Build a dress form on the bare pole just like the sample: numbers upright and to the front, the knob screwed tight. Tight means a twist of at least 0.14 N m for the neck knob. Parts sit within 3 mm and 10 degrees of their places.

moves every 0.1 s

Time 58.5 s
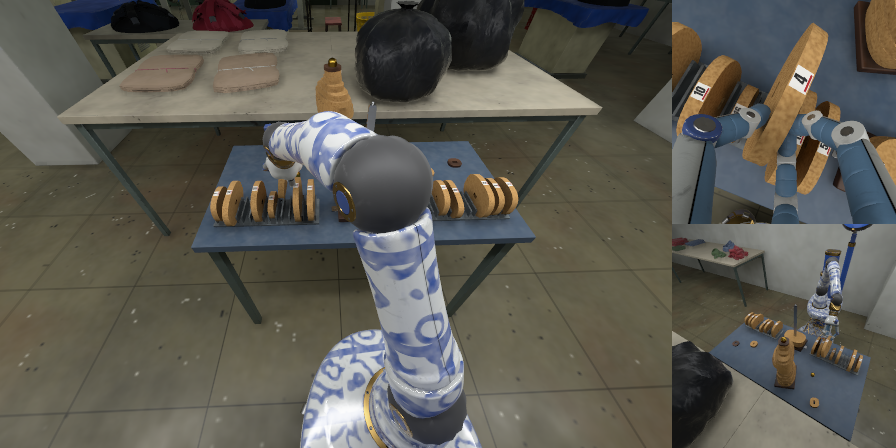C548 R460618409480577561597523504010t500479647i506507643m494507643e510542304 E493549

R512493546507503527500i494484492m506485492
R514494543509505527500
R514491534511507525500
R516487525512509524500t500523488i496484493m505486493
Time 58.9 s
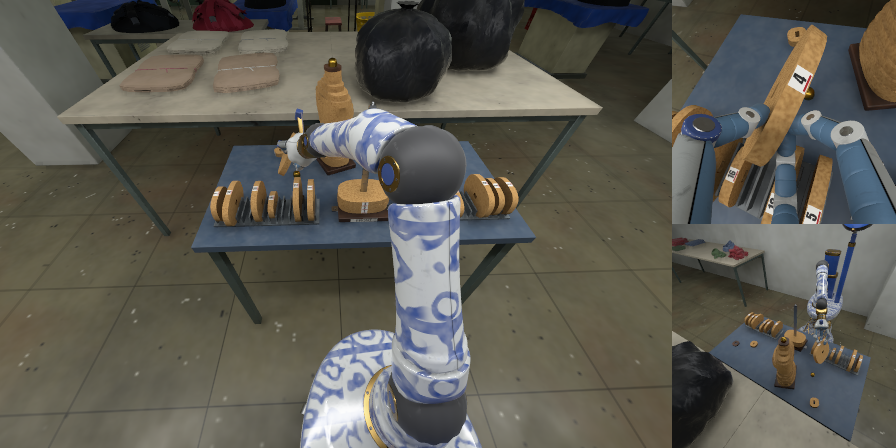C548 R464614427459557572582557502010t500478647i506506643m493506643e524546315 E493549

R517479511513512522500
R518472501513515520500i497483493m504485494e511491488
R518466492513517518500e496486478
R520461486513519517500m503485494
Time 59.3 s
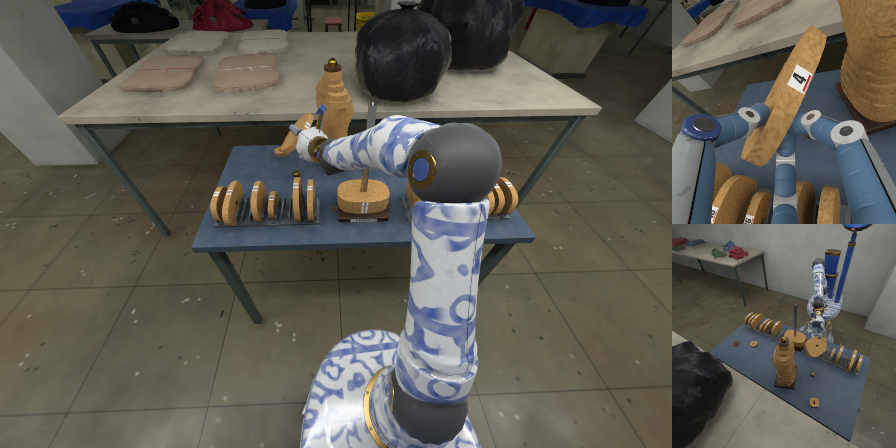C548 R473602429464530588562579499010t500478647i506506643m494506643e530543311 E493549

R521459482513520515500
R521458481513520514500t500524487i497484494m502484494
R522459481512521514500
R524461480511522514500
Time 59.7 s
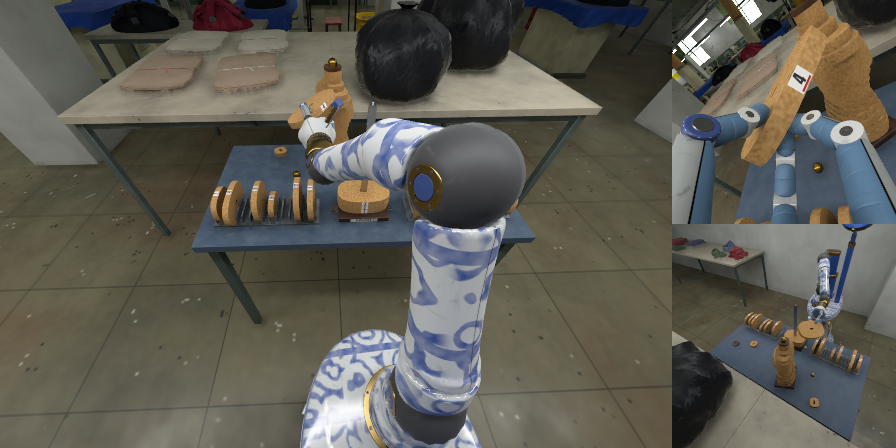C548 R483583422488506599543591499010t500478647i506506643m493506643e526537299 E493549

R525463479511523513500
R526466479510524513500
R528471479508524513500
R529475479507524513500
